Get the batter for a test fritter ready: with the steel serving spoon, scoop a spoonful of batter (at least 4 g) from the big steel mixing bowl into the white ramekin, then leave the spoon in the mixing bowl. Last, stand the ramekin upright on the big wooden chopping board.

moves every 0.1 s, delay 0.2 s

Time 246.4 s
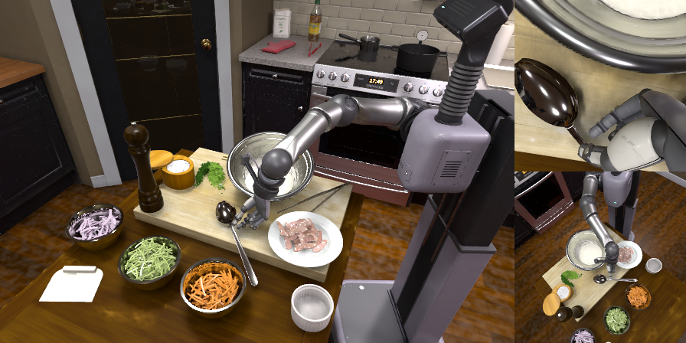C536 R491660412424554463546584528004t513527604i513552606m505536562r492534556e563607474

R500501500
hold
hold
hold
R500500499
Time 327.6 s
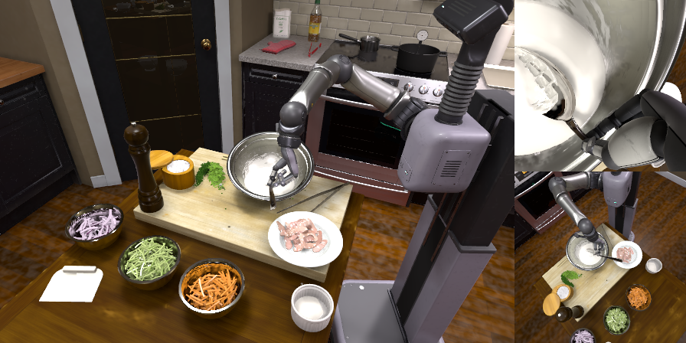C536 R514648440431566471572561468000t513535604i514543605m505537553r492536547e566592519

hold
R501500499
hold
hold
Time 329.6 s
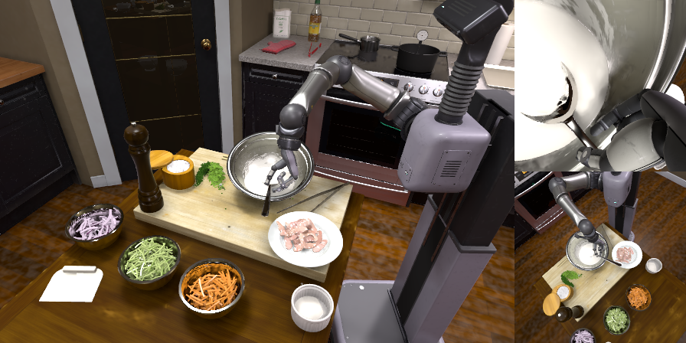C536 R514649440431566471572561468010t513523604i513556605m505536556r492535550e566593519

Rm500500503r500499503
hold
hold
hold
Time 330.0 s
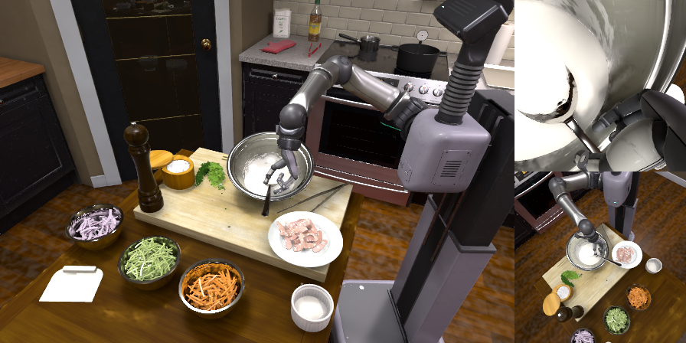C536 R514649440431566471572561468014t513520604i513559605m505536561r492534555e566593519

hold
R501498500
R503495500
R506490501
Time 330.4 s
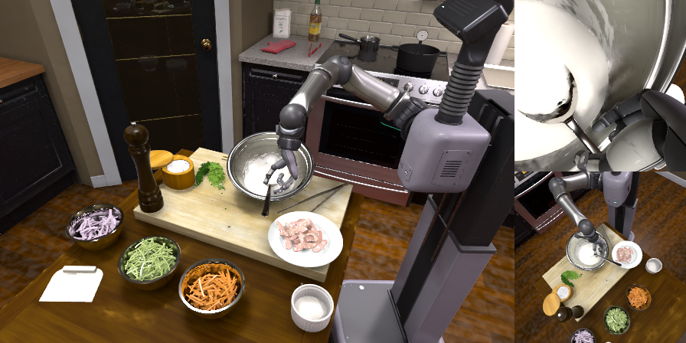C536 R514649440431566471572561468015t513520604i513559605m505536562r492534555e566593519

R509482502
R510473503
R510463502
R508455500501499501500
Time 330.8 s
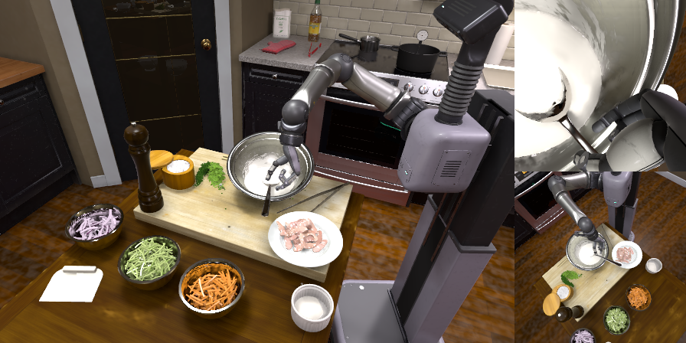C536 R515645441431566471572561468015t513520604i513559605m505536562r492534555e567591520

R505455494501494504500
R504461487501488507500
R502473477501480512500
R501483469502474516500
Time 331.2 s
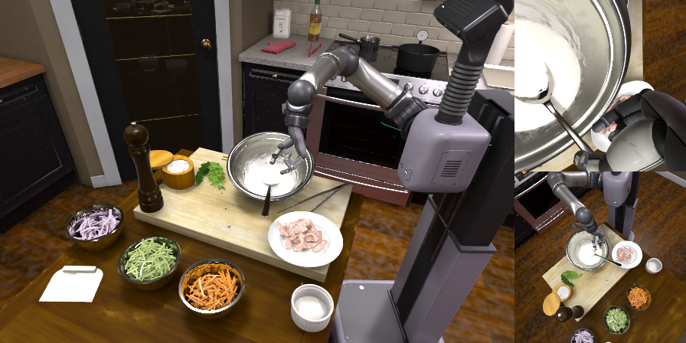C536 R518629440430563467572564472015t513520604i513559605m505536562r492534555e571585520

R500490464502469519500
R500493462502467520500
R500495461502467521500
R501496461502467522500t500499500
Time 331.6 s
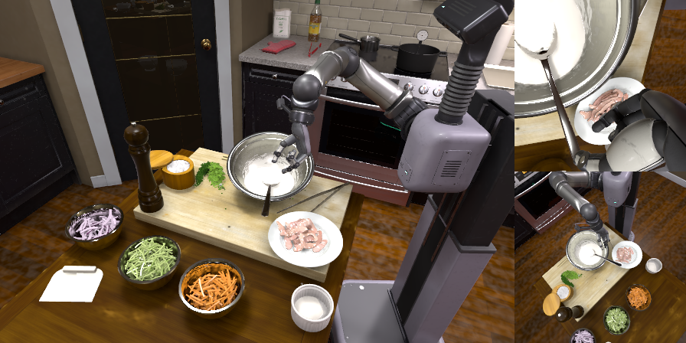C536 R518624430432552448564576493015t513520604i513559605m505536562r492534555e570585516

R502498461503467522500
R503499462503467522500
R504501462503467522500
R505503462503468523500t500499500i500501500
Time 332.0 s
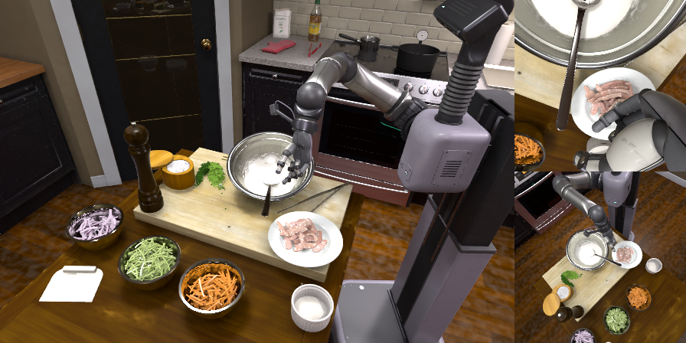C536 R519623416446538425540590516015t513520604i513559605m505536562r492534555e566588510

R506505463504468524500
R507506463504468524500
R508507464504468524500
R508508465505469524500t500499500i500501500
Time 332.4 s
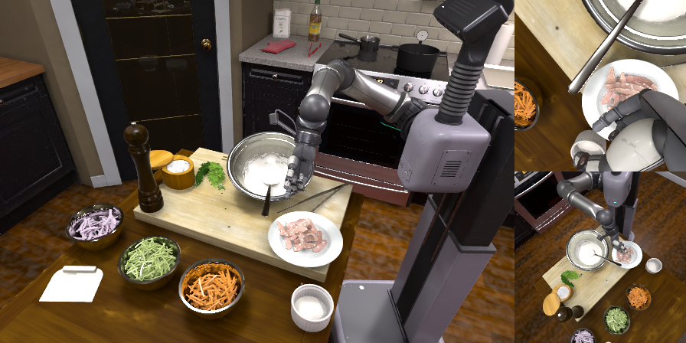C536 R521624403469529410505595529016t513519604i513560605m505537562r492534555e564591504

R508510465505470525500
R509511466505470526500t500498500i500501500
R510512466505470526500i500501500
R510513467505470526500t500497500i500502500
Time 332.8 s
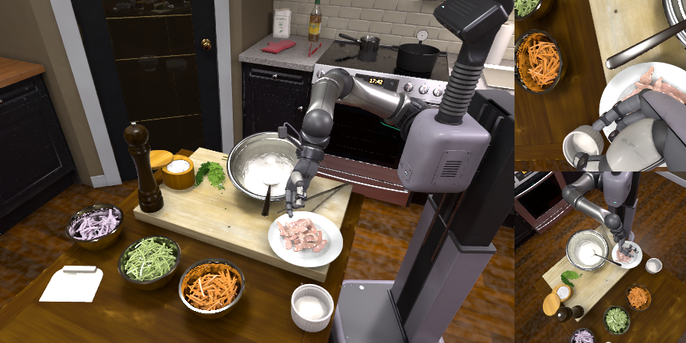C536 R525627391495529404467590529017t512518604i513561605m505537562r492534555e562595496

R510514468505471526500
R509515468505471527500t500497500i500503500
R509516469506472527500
R510516470506472528500t501497500i500503500
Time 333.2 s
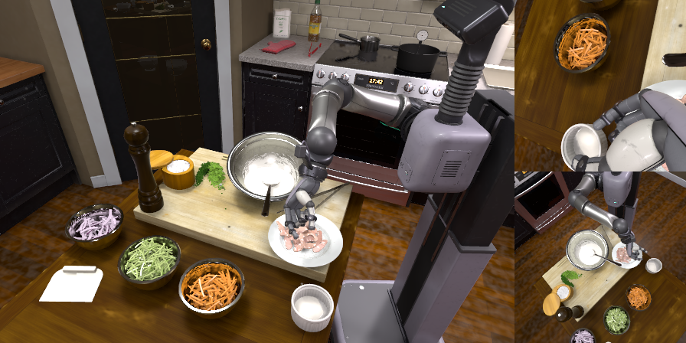C536 R529632380519537409433573516021t512516604i513563605m505537562r492534555e561600488

R509516471506473528500t501497500i500503500
R509517471506473528500
R509517472507474528500t500495500i500504500
R509517473507474528500t500498500i500502500
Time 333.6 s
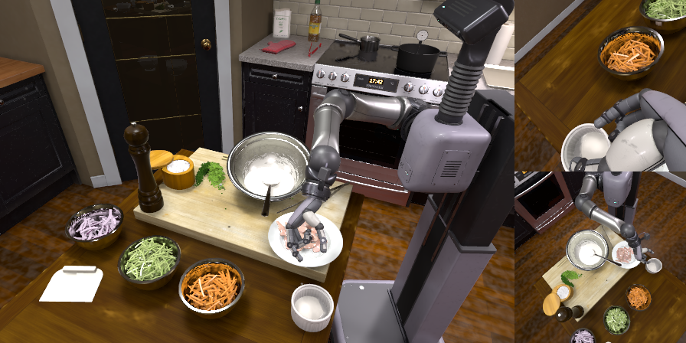C536 R532639369533553422410542490026t513513604i513566605m505537562r492534555e562606477

R508515476506477525500t500495500i500504500
R507513480504481521500t500498500i500502500
R505509485503486516500t500497500i500503500
R504506490502490511500
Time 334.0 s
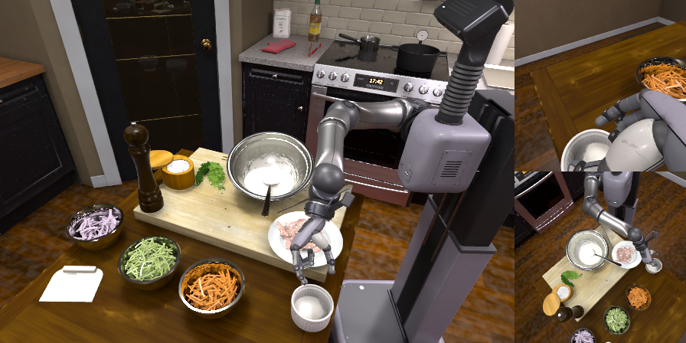C536 R535645360535569436407516466032t513508604i513570605m505537562r492534555e564610469

hold
R501501498500498503500
hold
hold
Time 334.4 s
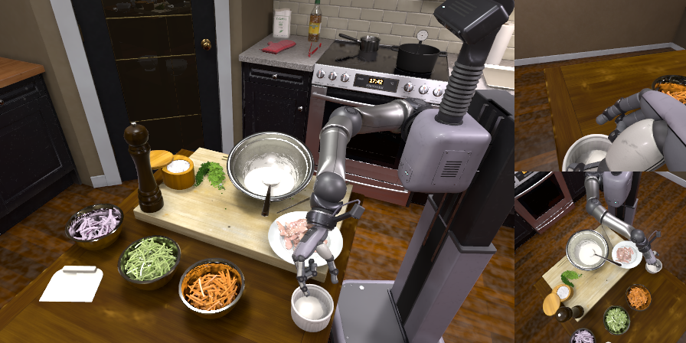C536 R536647358533573440409507459034t513507604i513572605m505537562r492534555e565612466

hold
hold
hold
R501500501
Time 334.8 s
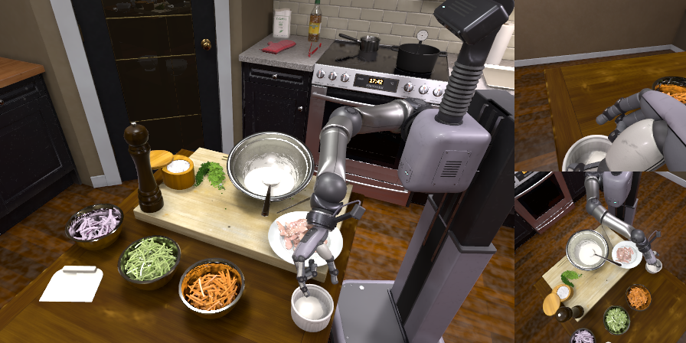C536 R536647358533573440409507459034t513507604i513572605m505537562r492534555e565612466

hold
hold
R500499501
hold
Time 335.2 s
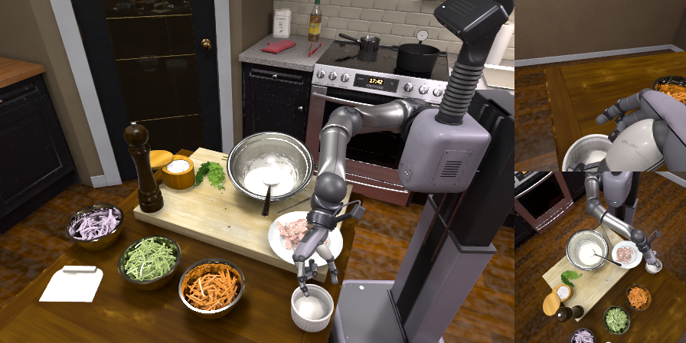C536 R536647358533573440409507459034t513507604i513572605m505537562r492534555e565612467

hold
hold
Rt500499501i500502500m500500501
Rt500492500i500510498m499502508r500500503
